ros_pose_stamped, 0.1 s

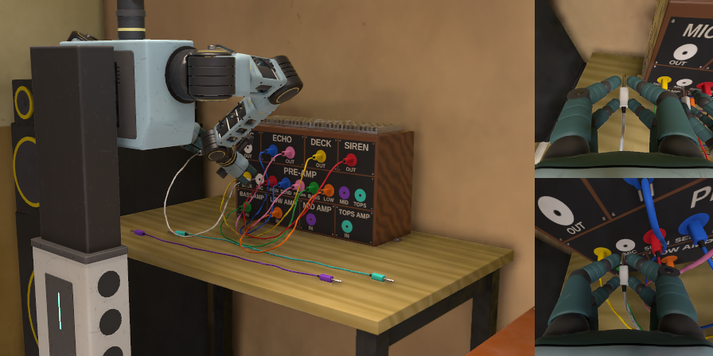R 544 117 156, 82 24 -52, 0 -91 -42, 6, tips 19 -11 131, 19 11 131, -19 13 131, -19 -12 131. L 502 265 237, 82 18 -55, 18 -98 -4, 6, tips 18 11 131, 19 -11 131, -19 -12 131, -19 12 131. Base. Camera -914 -1268 511, 73 66 -18, 67 -75 0
right_pose: {position: {x: 0.5438, y: 0.1170, z: 0.1557}, orientation: {x: -0.866, y: 0.100, z: -0.452, w: 0.192}}
right_gripper: {position: 0.0062}
right_thumb: {thumb_x: 0.0186, thumb_y: -0.0113, thumb_z: 0.1312}
right_index: {index_x: 0.0186, index_y: 0.0111, index_z: 0.1315}
right_middle: {middle_x: -0.0186, middle_y: 0.0125, middle_z: 0.1314}
right_ring: {ring_x: -0.0186, ring_y: -0.0122, ring_z: 0.1313}
left_pose: {position: {x: 0.5017, y: 0.2646, z: 0.2365}, orientation: {x: -0.876, y: -0.070, z: -0.473, w: 0.063}}
left_gripper: {position: 0.0061}
left_thumb: {thumb_x: 0.0184, thumb_y: 0.0111, thumb_z: 0.1314}
left_index: {index_x: 0.0186, index_y: -0.0112, index_z: 0.1313}
left_middle: {middle_x: -0.0186, middle_y: -0.0122, middle_z: 0.1314}
left_ring: {ring_x: -0.0186, ring_y: 0.0124, ring_z: 0.1314}
base: {forward: 0.0000, left: 0.0000, turn_left: 0.000}

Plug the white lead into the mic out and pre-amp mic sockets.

right_pose: {position: {x: 0.5433, y: 0.1153, z: 0.1560}, orientation: {x: -0.866, y: 0.100, z: -0.451, w: 0.192}}
right_gripper: {position: 0.0063}
right_thumb: {thumb_x: 0.0186, thumb_y: -0.0115, thumb_z: 0.1311}
right_index: {index_x: 0.0186, index_y: 0.0112, index_z: 0.1314}
right_middle: {middle_x: -0.0186, middle_y: -0.0039, middle_z: 0.1245}
right_ring: {ring_x: -0.0186, ring_y: 0.0034, ring_z: 0.1243}
left_pose: {position: {x: 0.5016, y: 0.2626, z: 0.2367}, orientation: {x: -0.876, y: -0.070, z: -0.473, w: 0.063}}
left_index: {index_x: 0.0186, index_y: -0.0113, index_z: 0.1313}
left_middle: {middle_x: -0.0186, middle_y: 0.0038, middle_z: 0.1244}
left_ring: {ring_x: -0.0186, ring_y: -0.0026, ring_z: 0.1244}
base: {forward: 0.0001, left: 0.0000, turn_left: 0.000}
